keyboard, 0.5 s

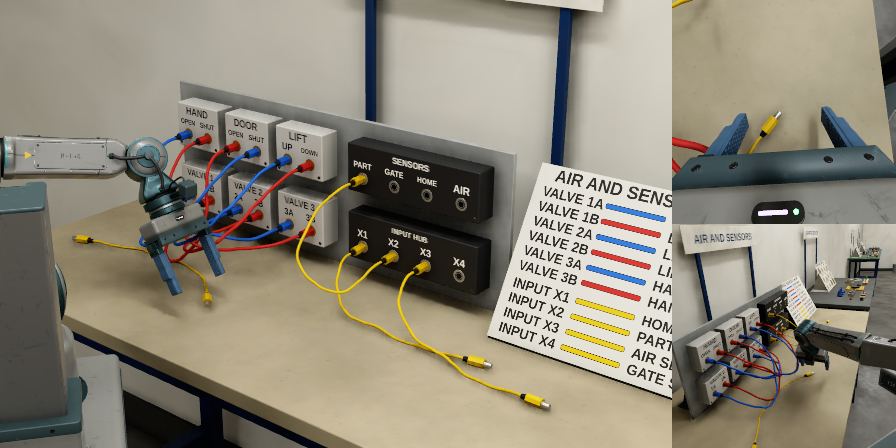R -250 789 1773, 39 86 -32, -64 1 -77, 92. Base. Camera 847, 0 36 93, 100 1 0

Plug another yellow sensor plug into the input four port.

> a4 f18 s3 z17
